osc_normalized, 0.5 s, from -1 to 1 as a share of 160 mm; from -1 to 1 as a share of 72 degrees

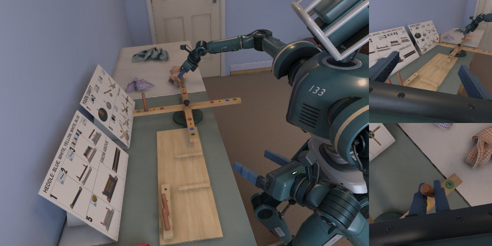R 470 -696 153, 56 -30 -77, -47 -88 0, 14. L 337 208 309, 54 -84 -7, -82 -51 -25, 110. Base. Camera 519 696 786, -3 -82 -57, -99 9 -8

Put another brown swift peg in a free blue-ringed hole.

[-0.018, -0.024, -0.087, 0.000, 0.000, 0.000, 0.99, 0.000, 0.000, 0.000, 0.000, 0.000, 0.000, -1.00, 0.000, 0.000, 0.000]
